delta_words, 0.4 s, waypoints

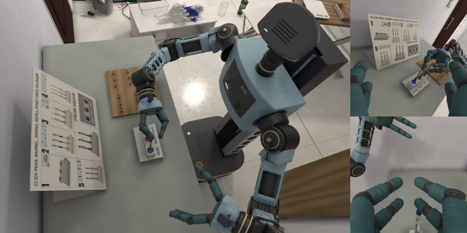R 16 666 266, 26 18 -95, -96 0 -27, 16, tips 18 -16 131, 19 16 131, -19 16 131, -19 -16 131. L 106 569 72, -79 30 54, 45 -32 83, 112, tips 19 66 131, 19 -66 131, -19 -66 131, -19 66 131. Base. Camera 875, 11 88 45, 99 -12 0

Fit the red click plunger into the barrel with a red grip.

R left 17 up 16 away 74 tipaway 11 cw 11 tipright 7 open 1t500500500i500500500m500499500r500499500 L right 1 up 1 tipaway 0 B500500500
